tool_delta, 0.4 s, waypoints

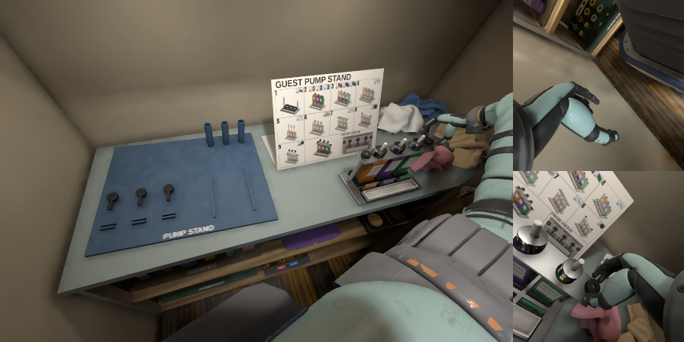R 569 411 485, 0 100 0, -19 0 98, 31, tips 13 18 104, 21 61 105, 5 61 105. L -272 864 -264, 5 85 -53, 41 -50 -76, 39, tips 13 -4 104, 12 -75 105, 6 -36 62. Base. Head -31 46. Camera 1391, 4 77 63, 100 -5 0

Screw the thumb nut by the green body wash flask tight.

R501500500500500496499t500501500i500499500m500499500 L500500500500500500501t500500500i500500500m500500500 B500500500
